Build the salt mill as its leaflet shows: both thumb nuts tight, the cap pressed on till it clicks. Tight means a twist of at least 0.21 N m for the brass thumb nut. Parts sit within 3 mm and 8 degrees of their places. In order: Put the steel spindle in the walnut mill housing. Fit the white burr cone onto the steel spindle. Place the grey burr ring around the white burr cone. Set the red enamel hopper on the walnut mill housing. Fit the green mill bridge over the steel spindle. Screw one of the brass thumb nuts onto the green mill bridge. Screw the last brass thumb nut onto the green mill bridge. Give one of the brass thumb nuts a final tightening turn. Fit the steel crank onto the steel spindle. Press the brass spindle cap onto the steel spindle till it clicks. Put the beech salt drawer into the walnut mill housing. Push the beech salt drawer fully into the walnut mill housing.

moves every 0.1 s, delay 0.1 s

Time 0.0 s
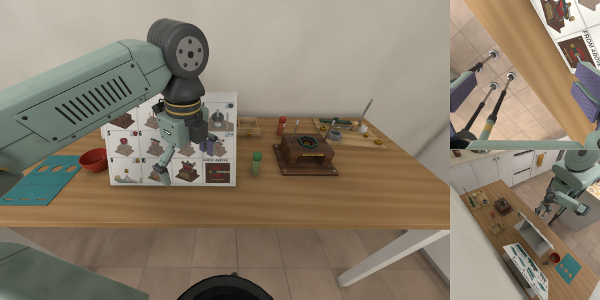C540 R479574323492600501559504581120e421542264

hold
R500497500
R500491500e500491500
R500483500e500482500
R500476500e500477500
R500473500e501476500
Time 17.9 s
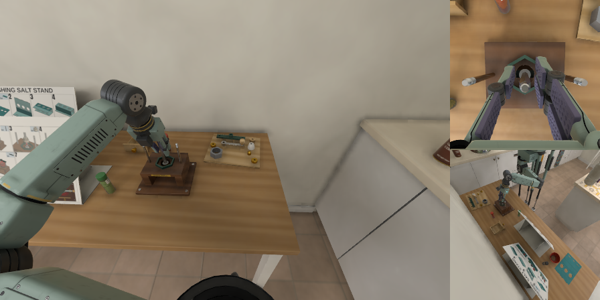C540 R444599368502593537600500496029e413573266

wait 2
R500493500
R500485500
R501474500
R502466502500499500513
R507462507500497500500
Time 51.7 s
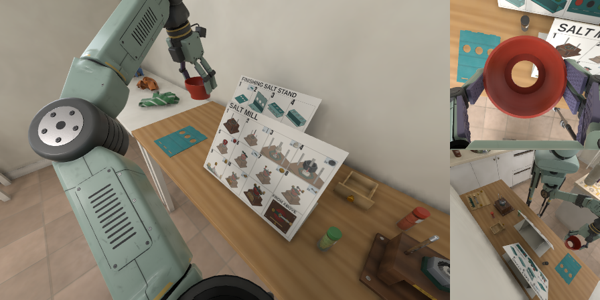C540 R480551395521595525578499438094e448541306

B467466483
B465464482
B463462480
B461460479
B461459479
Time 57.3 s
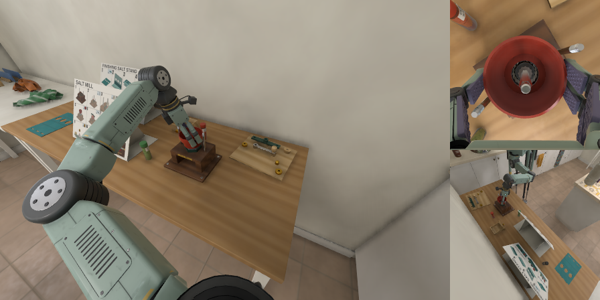C540 R467600391529594516550500413094e427573299

hold
R500500500
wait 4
R501500500
hold
hold
hold
R500501500500500500514
R500501500500500500513
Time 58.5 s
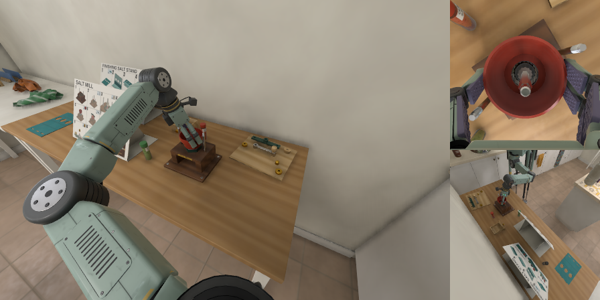C540 R468601391529594516550500413095e427573299

hold
hold
hold
hold
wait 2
R500492500
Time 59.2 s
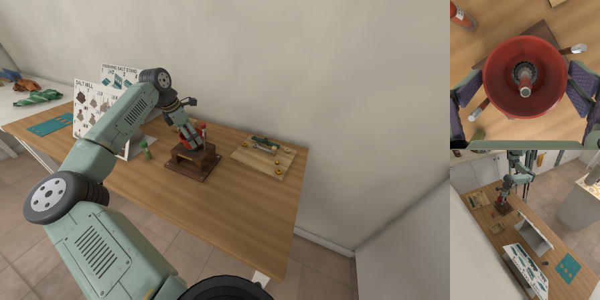C540 R468601391529594516550500413108e426573299

R500484500
R501473500
R502466501500499501460
R506462504501498502460
R513464507502496503460
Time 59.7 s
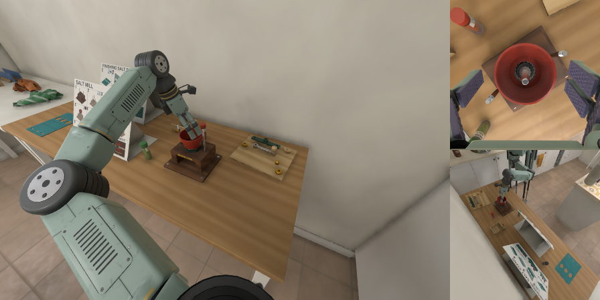C540 R469586391528595517551501414104e430564301

R521471512504493506460
R527481516507490508460
R534490519508489509460
R538496520508488509464
R543502520507487508500
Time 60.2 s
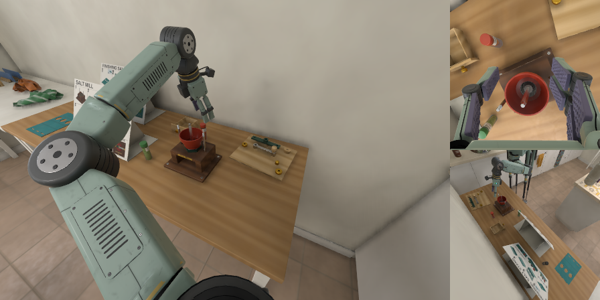C540 R484577400510595531564518426062e439553307

R545506518506487505500
R548510517504487501500
R548514515502488497500
R548517513500489494500e527508523
R547518512499489493500e527513523
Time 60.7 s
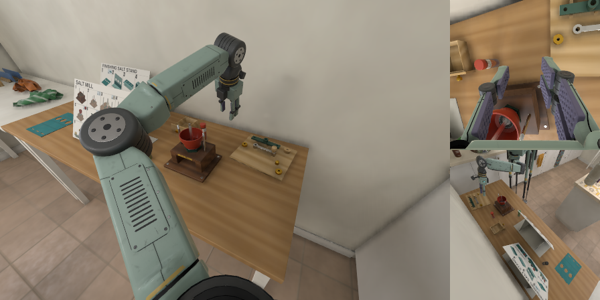C540 R510583409501593537580521444044e454551319

R548520511499489492500e528511521
R548521510499490492500
R548521510499490492500
R548522510499490493500
R544525509499491493500
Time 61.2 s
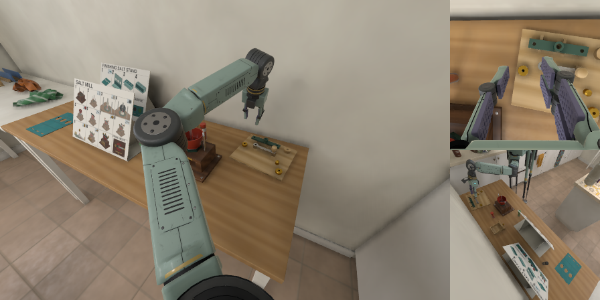C540 R536594414507594535592508461044e471557329

R541528509500492493500
R532530507500493495500
R523530505500495496500
R512522503
R506516501
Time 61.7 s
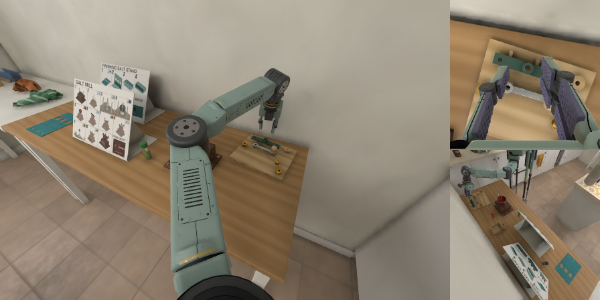C540 R551609417511593535596500471044e480565334

R502507500
hold
R499500500
hold
R500501500
R500507500500499500500
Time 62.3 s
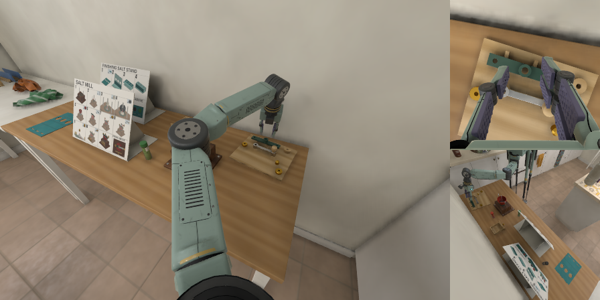C540 R552611417511593535596500471044e480566334

R500515500
R500521500
R500522500
R500519500
R500514500
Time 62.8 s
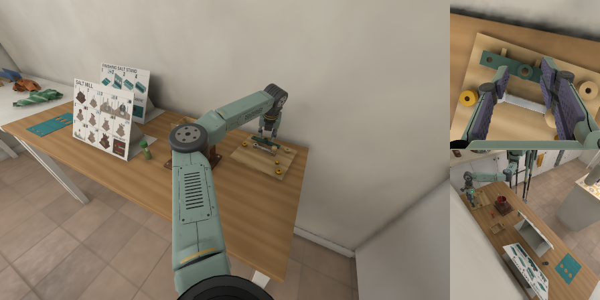C540 R552620417511593535596500471044e479570335

R500510500
R500505500
R500502500
R500502500500500500460
R500502500500500501460
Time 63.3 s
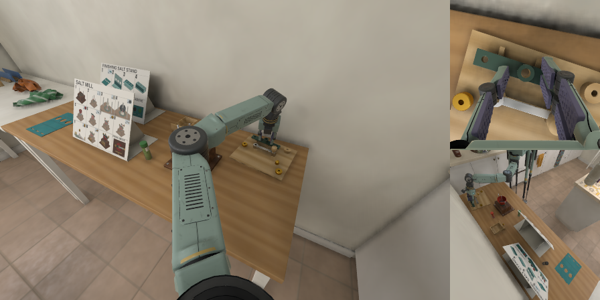C540 R552623417511593535596499471043e479571335

R499501500500500501460
R499502501500500500462
R499502501500500500500
hold
R500502500
